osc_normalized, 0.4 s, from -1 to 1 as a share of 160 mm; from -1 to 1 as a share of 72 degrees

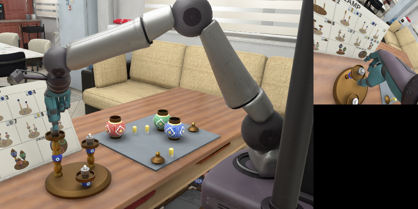R 596 288 205, 1 0 -100, 89 -45 1, 47, tips 15 9 126, 21 88 128, 3 53 111, -10 40 66, -22 39 60. Base. Camera -220 772 566, 61 -73 -31, -76 -65 2

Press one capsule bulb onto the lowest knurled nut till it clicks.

[0.000, 0.000, 0.000, 0.000, 0.000, 0.000, -0.48, -0.001, -0.054, -0.017, -0.021, 0.043, -0.018, 0.004, -0.019, -0.112, 0.000, 0.000, 0.000, 0.000, 0.000, 0.000, 0.000, 0.000, 0.000]
